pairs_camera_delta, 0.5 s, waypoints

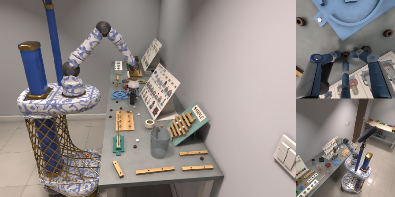R -115 -9 1505, -6 89 45, 84 -20 51, 27, tips 0 -22 146, 19 11 146, -18 10 146. Base. Camera 701, 5 -89 -45

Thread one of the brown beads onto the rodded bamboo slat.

position x=+0 y=+12 z=+6 rotation rx=+0.0 ry=+0.1 rz=-0.1 grip=+2 thumb thumb_x=+0 thumb_y=-1 thumb_z=+1 index index_x=+0 index_y=+0 index_z=+1 middle middle_x=-2 middle_y=+1 middle_z=+1 | base forward=+0 left=+0 turn_left=+0.0
